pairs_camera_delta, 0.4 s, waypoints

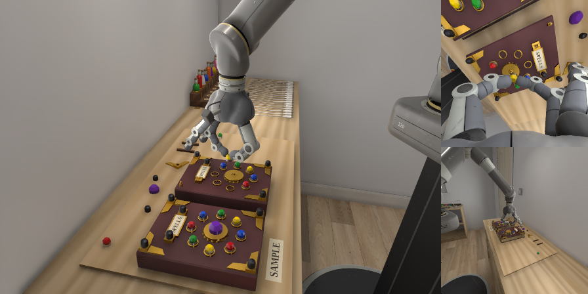R 20 22 771, -3 88 48, -79 -31 53, 8, tips 0 -18 159, 30 110 169, 0 13 160, -30 109 168. Base. Camera 502, 3 -88 -47

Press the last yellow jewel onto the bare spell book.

position x=+5 y=+47 z=-24 rotation rx=+0.2 ry=-4.6 rz=-2.8 grip=-8 thumb thumb_x=+0 thumb_y=+12 thumb_z=-7 index index_x=+0 index_y=-3 index_z=+1 middle middle_x=+0 middle_y=-20 middle_z=-12 ring ring_x=+0 ring_y=-2 ring_z=+1 | base forward=+0 left=+0 turn_left=+0.0
